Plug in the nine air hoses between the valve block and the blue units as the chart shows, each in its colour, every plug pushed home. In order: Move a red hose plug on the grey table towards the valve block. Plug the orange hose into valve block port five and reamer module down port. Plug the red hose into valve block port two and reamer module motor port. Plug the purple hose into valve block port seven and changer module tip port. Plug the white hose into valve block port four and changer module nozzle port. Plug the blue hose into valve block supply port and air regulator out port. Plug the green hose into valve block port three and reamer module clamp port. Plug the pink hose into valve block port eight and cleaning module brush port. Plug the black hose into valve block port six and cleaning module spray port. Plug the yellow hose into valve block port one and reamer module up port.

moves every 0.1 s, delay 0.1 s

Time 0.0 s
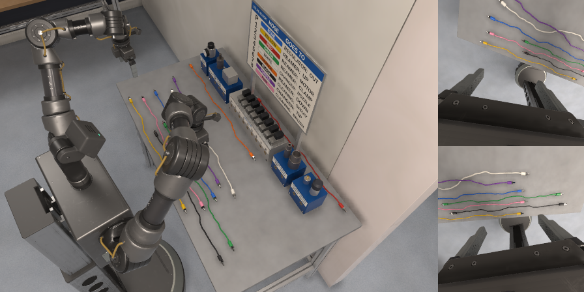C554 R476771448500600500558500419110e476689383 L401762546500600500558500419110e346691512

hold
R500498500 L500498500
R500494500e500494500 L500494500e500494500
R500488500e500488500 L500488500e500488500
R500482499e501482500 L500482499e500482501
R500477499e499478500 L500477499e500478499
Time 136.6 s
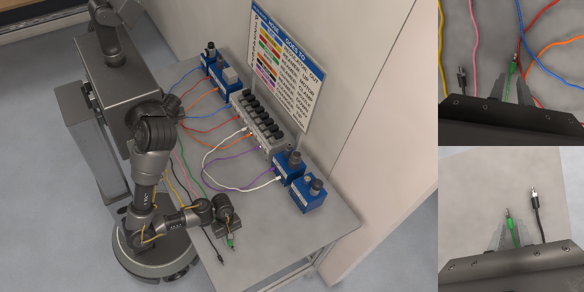C554 R509850386514595472411500454025e430788373 L441850540494596528597499524026e374794557

R501511500 L500513499500499501500
R501508500 L500510499
R501506500 L500507499
R501503500
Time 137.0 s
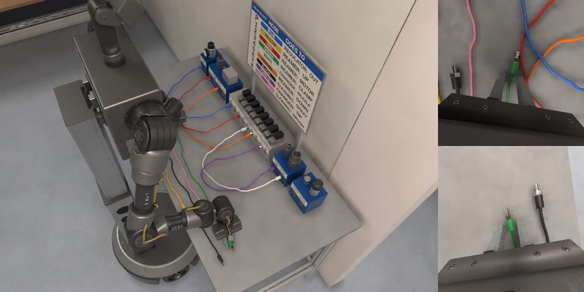C554 R510854386514595472411500454025e431788373 L441854540493596528597500525026e375794557

L499501500
hold
L500500500
hold
L500500503
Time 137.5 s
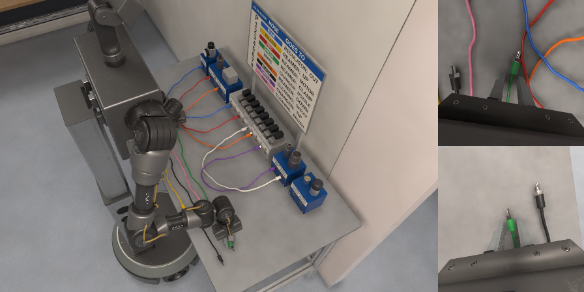C554 R510854386514595472411500454025e431788374 L441854540493596528597500525026e375794557

L499500508
L498500513
L498500515
L498500512
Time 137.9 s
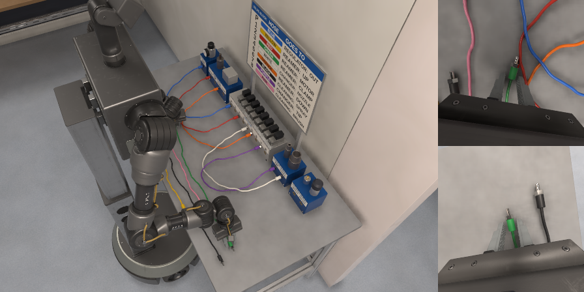C554 R510854386514595472411500454025e431788374 L441854544493596528597500525026e373793558

L499501506
L500502502
hold
hold
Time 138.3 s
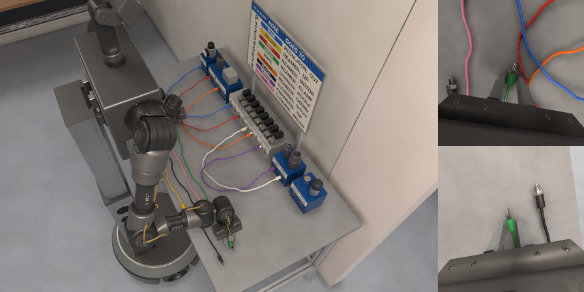C554 R510854386514595472411500454025e431788374 L440854546493596528597500525026e372793558

hold
R500501500500500500474 L500501500500500500474
hold
hold
hold
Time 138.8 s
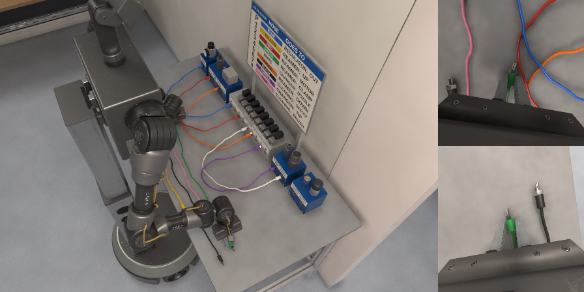C554 R510854386515595472411500454014e431788374 L440854546493596528597500525014e372793558

hold
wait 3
R500494502501498500500 L502494499500502501500
R499485504502494501500 L503486497499504502500
R498476510503490501500 L503477499499506502500
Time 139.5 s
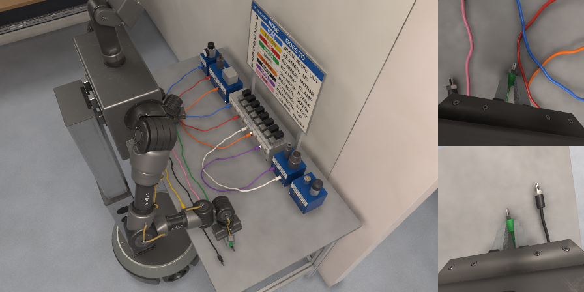C554 R510853386515595473412500453013e428789376 L441853545492596528597501523014e372793556

R497472517504488501500 L501472505499507503500e497503486
R497472532504487501500 L500472521499508504500e494502488
R498477546504488502500e504506512 L498477536499508504500e492501492
R501483554502491502500e518504496 L498484549500506503500e491499498
